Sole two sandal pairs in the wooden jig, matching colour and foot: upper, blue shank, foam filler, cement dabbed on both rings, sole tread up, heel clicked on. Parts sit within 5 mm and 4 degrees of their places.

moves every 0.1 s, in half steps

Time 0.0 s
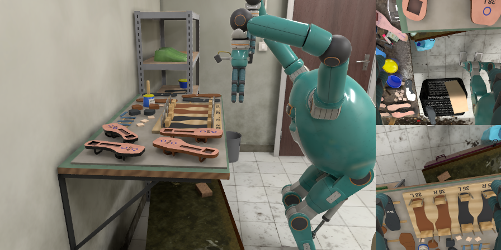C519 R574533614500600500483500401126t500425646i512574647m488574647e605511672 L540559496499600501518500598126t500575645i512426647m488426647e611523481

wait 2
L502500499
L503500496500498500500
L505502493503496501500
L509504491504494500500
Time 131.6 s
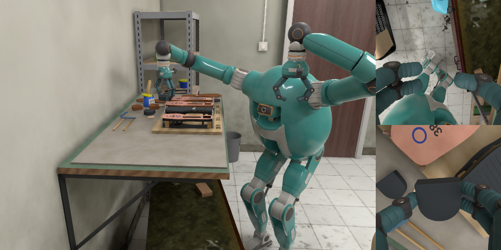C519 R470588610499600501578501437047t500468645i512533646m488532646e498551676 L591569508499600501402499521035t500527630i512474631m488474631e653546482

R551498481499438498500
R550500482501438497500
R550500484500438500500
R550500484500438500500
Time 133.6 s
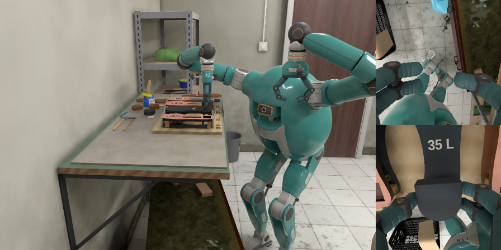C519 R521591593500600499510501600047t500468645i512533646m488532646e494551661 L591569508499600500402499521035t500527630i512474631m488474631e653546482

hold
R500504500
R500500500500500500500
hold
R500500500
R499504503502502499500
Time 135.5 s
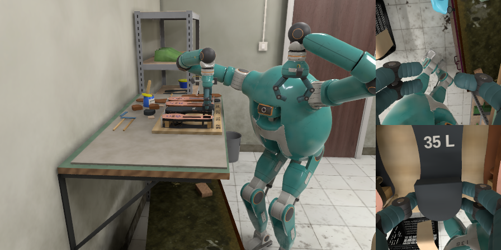C519 R521595594500600500510500600048t500468645i512533646m488533646e493553661 L591569508499600500402499521035t500527630i512474631m488474631e653546482

R500506500
R500512500
R500516500
R500522500
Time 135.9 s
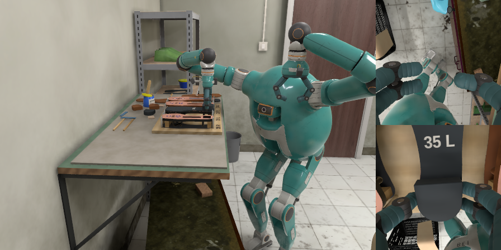C519 R521596594500600500510500600048t500468644i512533646m488533646e493553661 L591569508499600500402499521035t500527630i512474631m488474631e653546482

R500524500
R500526500502500499500
hold
hold
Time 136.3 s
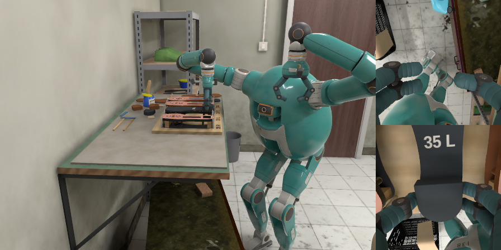C519 R521596593500600500510500599048t500468644i512533646m488533646e493553661 L591569508499600500402499521035t500527630i512474631m488474631e653546482

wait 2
R500516500
R500508500
R500504500
R500498500
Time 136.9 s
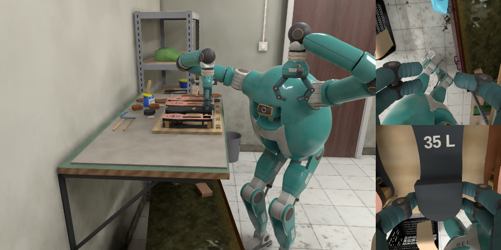C519 R521596593500600501510499600048t500468644i512533646m488533646e493553661 L591569508499600500402499521035t500527630i512474631m488474631e653546482

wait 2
R500498500t500524492i500479495m500480495
Rt500509498i500493499m500493499
R500498500t500499500i500501500m500501500
R500496500t500498500i500502500m500502500
R500486500t500498500i500503500m500503500
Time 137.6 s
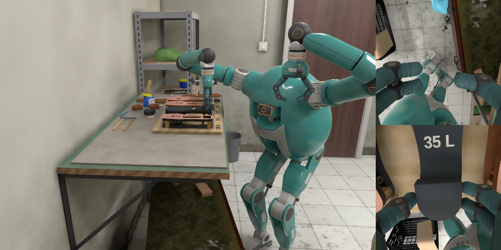C519 R521595594500600501510499600053t500465645i512536646m488535646e493553661 L591569508499600500402499521035t500527630i512474631m488474631e653546482

R499474503500502500500t500497500i500504500m500504500
R497458506500512500500t500487500i500511500m500511500
R492450514500524500500t500481500i500517500m500517500
R483466523500542500500t500484500i500514500e512480530
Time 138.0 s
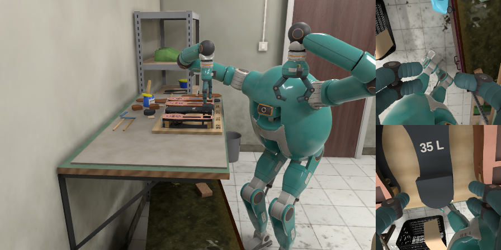C519 R520586596500600500523500597081t500451645i512549647m488548647e494550662 L591569508499600501402499521035t500527630i512474631m488474631e653546482

R477488533500556500500i500508500e514486542
R474500537500564500500t500497501m500503500
R474502537500566500500
R474504537501564502500
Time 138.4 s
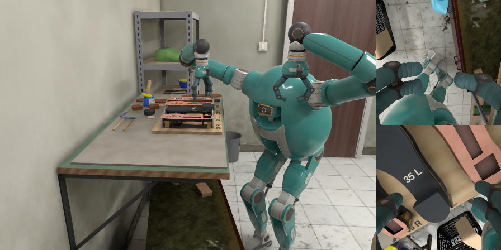C519 R514586603500600500565500576091t500445646i512553647m488553646e497548672 L591569508499600501402499521035t500527630i512474631m488474631e653546482

R476504536501564502500
R476504536500564500500
R474502537500564500500
R474502537500566500500
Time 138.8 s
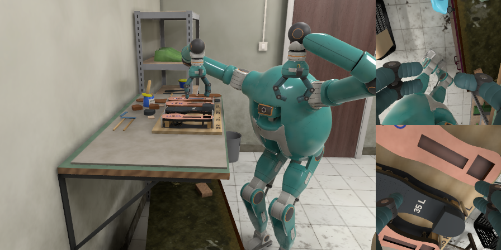C519 R509586611500600500593500536091t500445646i512553647m488554646e500549682 L591569508499600501402499521035t500527630i512474631m488474631e653546482

R474502537500566500500
R474502537501564502500
R476502536501564502500
R476504536500564500500
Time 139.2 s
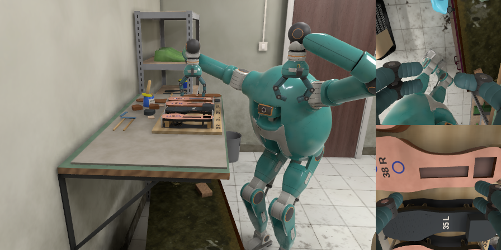C519 R504587619500600500599500487091t500445646i512553647m488554646e504550690 L591569508499600501402499521035t500527630i512474631m488474631e653546482

R474504537500566500500
R474502537500566500500
R476502536500564500500
R476502536501564502500
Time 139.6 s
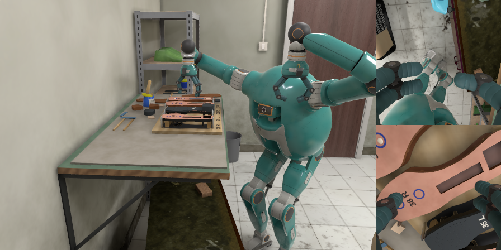C519 R498587627500600500581500442091t500445646i512553647m488554646e509551697 L591569508499600501402499521035t500527630i512474631m488474631e653546482

R474502537501564502500
R474502537500564500500
R474504537500566500500
R474504537500566500500
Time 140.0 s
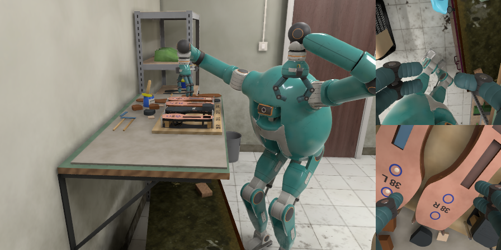C519 R492588635500600501544501410091t500445646i512553647m488554646e514551703 L591569508499600501402499521035t500527630i512474631m488474631e653546482

R476502536501564502500
R476502536501564502500
R474502537500564500500
R474502537500564500500e514506517
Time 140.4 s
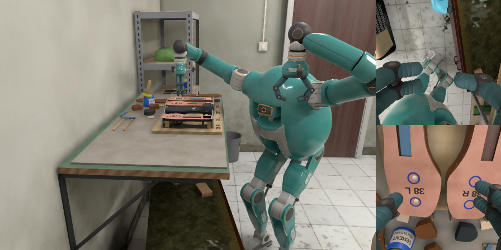C519 R487589644500600501496501400091t500445646i512553647m488554646e518551707 L591569508499600501402499521035t500527630i512474631m488474631e653546482

R474502537501564502500
R475502534501564502500
R476504536500566500500
R476502536500566500500
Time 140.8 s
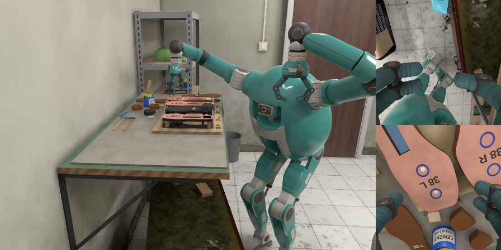C519 R481589651500600501449501414091t500445646i512553647m488554646e521552710 L591569508499600501402499521035t500527630i512474631m488474631e653546482

R475502538501564502500
R474504537501564502500
R474506537501564502500
R474508537501564502500
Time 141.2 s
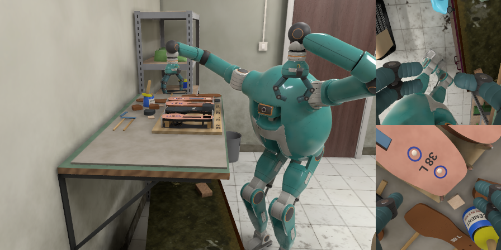C519 R476590659500600501415501448091t500445646i512553647m488554646e524552712 L591569508499600501402499521035t500527630i512474631m488474631e653546482

R476510536498564501500
R476512536498564501500e508504507
R474512537501566502500e506506506
R473510535501564502500
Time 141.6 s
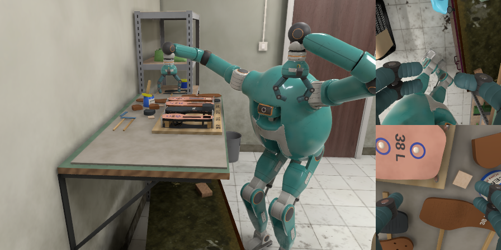C519 R470593667500600501400500495091t500445646i512553647m488554646e526552714 L591569508499600500402499521035t500527630i512474631m488474631e653546482

R476510536500564500500
R476512536500564500500
R476512536501564502500
R474510537501564502500
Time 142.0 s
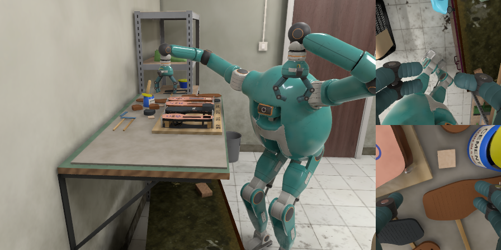C519 R465595675500600501409500542091t500445646i512553647m488554646e527552714 L591569508499600500402499521035t500527630i512474631m488474631e653546482

R474510537501566502500
R476512536500564500500
R476512536500564500500
R474512537501564502500
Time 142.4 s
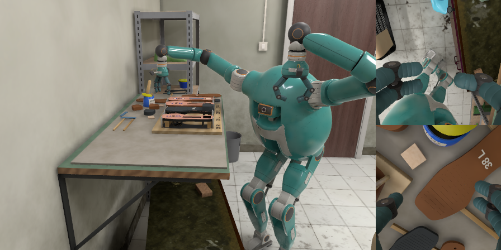C519 R459598683501600501440500580091t500445646i512553647m488554646e527551714 L591569508499600500402499521035t500527630i512474631m488474631e653546482

R476514536501562502500e495506498
R480526531501556502500
R483538523501544502500
R488538516500528500500
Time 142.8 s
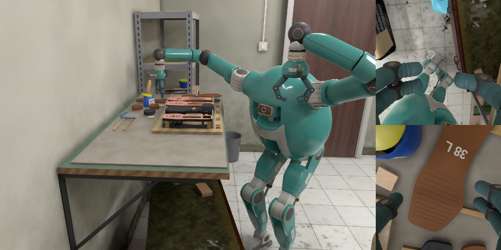C519 R455604689500600501474499597091t500445646i512553647m488554646e526552714 L591569508499600500402499521035t500527630i512474631m488474631e653546482

R493528508500516500500
R497514504
hold
hold
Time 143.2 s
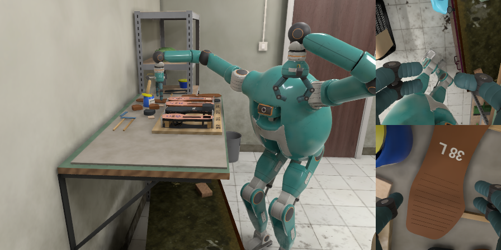C519 R455607690500600501479499598091t500445646i512553647m488554646e526552714 L591569508499600500402499521035t500527630i512474631m488474631e653546482

R499510498
R496522497499498503500
R496528497
R499524498
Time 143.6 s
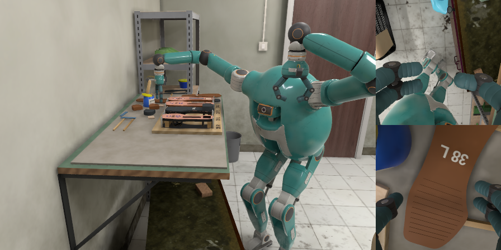C519 R454611690499600501478499598091t500445646i512553647m488554646e526552714 L591569508499600500402499521035t500527630i512474631m488474631e653546482

R501516497
hold
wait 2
Rt500507500i500496500m500495500
R498502501499502498500
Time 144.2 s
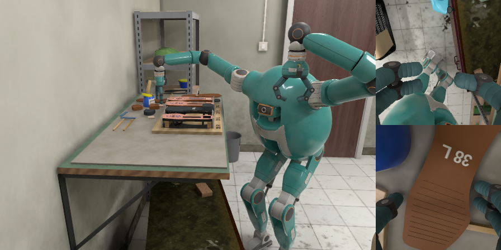C519 R454613689499600501478499598089t500447646i512553647m488553646e526552714 L591569508499600500402499521035t500527630i512474631m488474631e653546482

Ri500496500m500495500
Rt500501500i500495500m500495500
Rm500495500
Rt500501500i500495500m500495500
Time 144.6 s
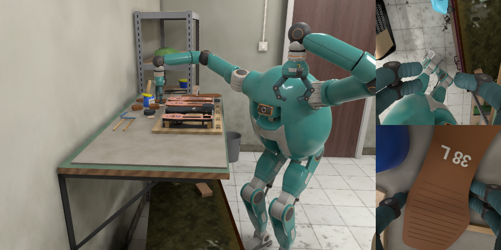C519 R454613690500600500479500598079t500451646i512547647m488547646e525552713 L591569508499600500402499521035t500527630i512474631m488474631e653546482

Rt500498500i500495500m500501500
Ri500500499m500501500
Rt500510500i500494500m500492500
R500498500t500522498i500485499m500483499
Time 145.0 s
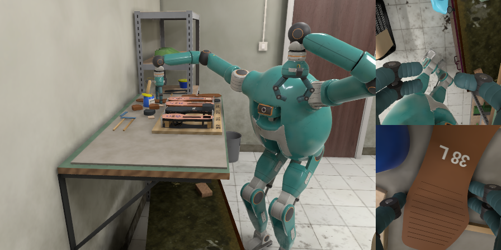C519 R454613689500600500479500598076t500452646i512545646m488545647e525552713 L591569508499600500402499521035t500527630i512474631m488474631e653546482

R502486499t500531495i500477497m500476497
R505470502500496500500
R520452507500482500500t500530494i500476496m500475496
R535440515500470500500
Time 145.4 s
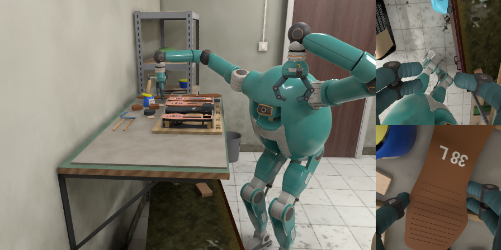C519 R457605690500600500470500595068t500456645i512541646m488542646e527551714 L590569508499600500402499521035t500527630i512474631m488474631e653546482

R547440520500460500500
R552446520500452500500t500527495e541502525
R555456518499448498500e543506524
R557468517501446497500e544504522
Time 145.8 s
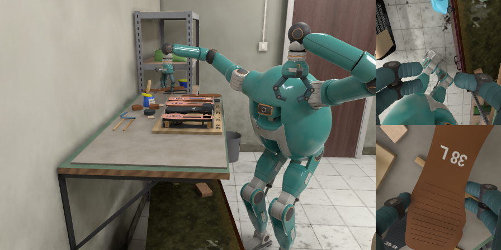C519 R468594695500600500438500578065t500458645i512540646m488540646e536551720 L591570508499600501402499521035t500527630i512474631m488474631e653546482

R556480511502442499500e543504520
R550488500500440500500e540506519
R544492485499438498500e527508512
R538494473499436498500e515508508
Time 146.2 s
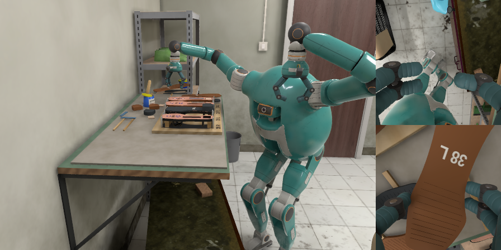C519 R479592693500600501409500542065t500458645i512540646m488540646e545552724 L591569508499600500402499521035t500527630i512474631m488474631e653546482

R529494461500436500500e505508504
R524494455500438500500e496506500
R520498453499438498500e490506499
R519500451499438498500e487506498
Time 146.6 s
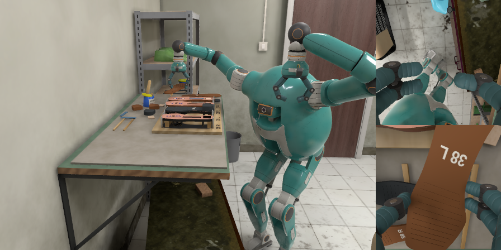C519 R484591684500600500400500496065t500458645i512540646m488540646e545554724 L591569508499600500402499521035t500527630i512474631m488474631e653546482

R520498453500438500500e487504498
R521498455500438500500e487506498
R523498458500436500500e489506497
R525500462500436500500e492504498
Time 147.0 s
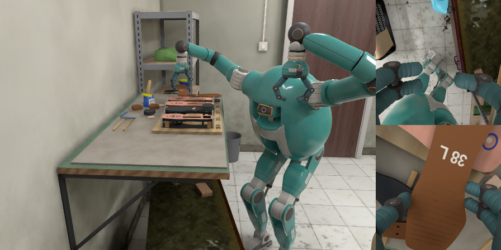C519 R489591674499600501413500450065t500458645i512540646m488540646e542555723 L591570508499600501402499521035t500527630i512474631m488474631e653546482

R526500468500434500500e493508499
R523498471500434500500e494508501
R523498476500434500500e493508499
R523498479500432500500e493508499
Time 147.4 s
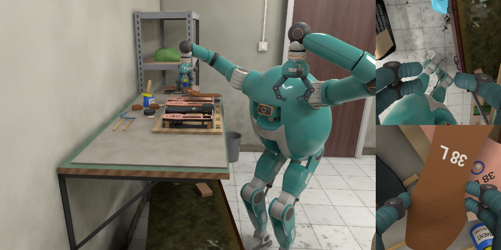C519 R494591668498600501448500414065t500458645i512540646m488540646e540557723 L591569508499600500402499521035t500527630i512474631m488474631e653546482

R519500481499432498500e493508499
R514500479499432498500e489506497
R508500473500432500500
R502498467501434502500
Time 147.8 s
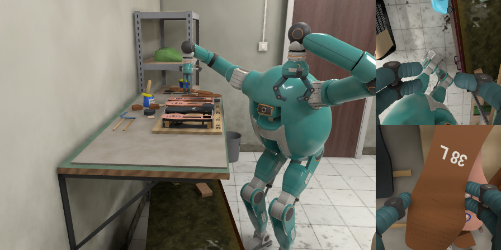C519 R497591663499600500498500400065t500458645i512540646m488540646e538558722 L591569508499600500402499521035t500527630i512474631m488474631e653546482

R498502458500438500500
R494506455500446500500
R493514467500464500500
R497520481500482500500
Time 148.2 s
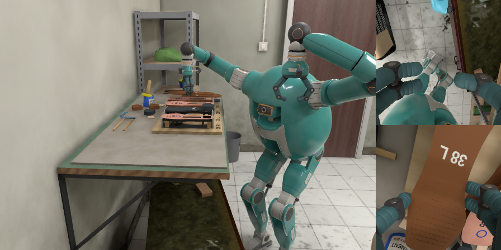C519 R496593655499600500531500405065t500458645i512540646m488540646e532556719 L591569507499600500402499521035t500527630i512474631m488474631e653546482

R498514492
hold
R500500500498500501500
hold
